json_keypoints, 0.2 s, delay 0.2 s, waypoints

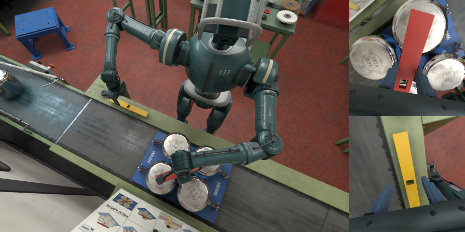R 292 -437 96, 0 0 -100, -100 -3 0, 62. L 537 51 211, 0 0 -100, -72 -70 0, 35. Base. Camera 644 71 965, -40 -18 -90, -43 90 1
{"right": {"points": [291.8, -436.9, 216.0, 332.7, -435.4, 96.0, 251.1, -437.6, 95.9]}, "left": {"points": [536.8, 51.6, 331.3, 517.4, 32.2, 211.2, 557.0, 70.8, 211.3]}, "base": [0.0, 0.0, 0.000]}

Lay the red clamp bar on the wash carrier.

{"right": {"points": [290.8, -437.6, 215.5, 331.7, -436.1, 95.5, 250.1, -438.2, 95.5]}, "left": {"points": [526.3, 39.7, 311.3, 509.4, 24.8, 191.2, 542.1, 56.3, 191.3]}, "base": [-0.2, 0.1, -0.001]}
